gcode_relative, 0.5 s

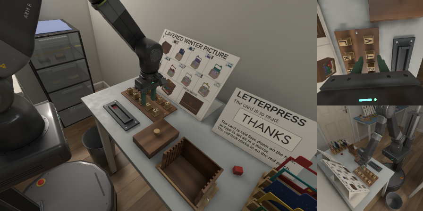R 520 -52 837, 0 0 -100, -99 -13 0, 41. Base. Camera 225 -503 1286, 46 59 -66, 82 -57 6

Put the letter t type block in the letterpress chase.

G91 G1 X-0.5 Y-0.1 Z-13.8
